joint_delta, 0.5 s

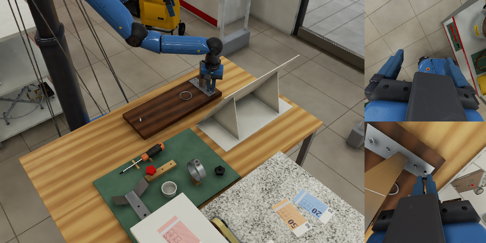R joints 12 30 60 0 -89 -88, 595 -329 69, 0 0 -100, 97 -25 0, 10. L joints 0 3 118 0 -105 -7, 485 216 183, 26 0 -97, -12 -99 -3, 94. Torso joints 817. Base. Camera 316 -1479 1073, 9 69 -72, 99 -14 -1

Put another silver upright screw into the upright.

R502503476502523498497 B500500500
